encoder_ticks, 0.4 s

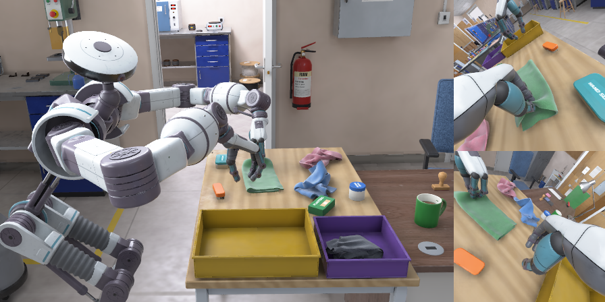R joints 140 58 -96 132 67 -69 61, 637 -124 125, 0 0 -100, 95 32 0, 31, tips 22 33 153, 30 84 154, 6 83 154. L joints 110 60 -72 104 112 -67 -48, 696 210 43, 1 -5 -100, -6 100 -5, 0, tips 21 -45 154, 28 -65 156, 6 -64 154. Torso joints 278. Base. Camera 621 -1490 757, -3 93 -37, 100 2 -3
3637,2703,958,3550,2812,1258,2747,31,22,33,153,30,84,154,6,83,154,3302,2731,1226,3235,3319,1284,1500,0,21,-45,154,28,-65,156,6,-64,154,278,0,0,2048

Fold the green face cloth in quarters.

3636,2703,958,3550,2812,1259,2747,30,21,32,153,30,83,154,6,84,155,3338,2703,1228,3242,3294,1249,1560,0,25,-78,142,29,-42,145,7,-56,150,278,0,0,2048
